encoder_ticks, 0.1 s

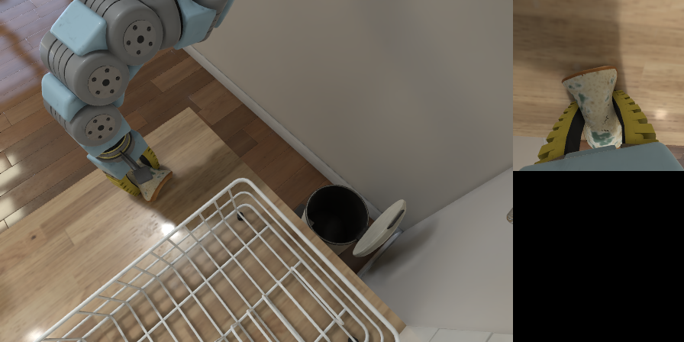R joints 81 3 -30 26 -63 -35 76, 321 -392 917, 0 0 -100, 18 -98 0, 42. Torso joints 427. Base. Camera 677 -435 1467, -29 33 -90, 78 62 -3
2968,2086,1705,2343,1327,1644,2917,42,427,0,0,2048

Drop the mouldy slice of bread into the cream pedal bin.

2968,2085,1704,2344,1327,1645,2917,32,427,0,0,2048
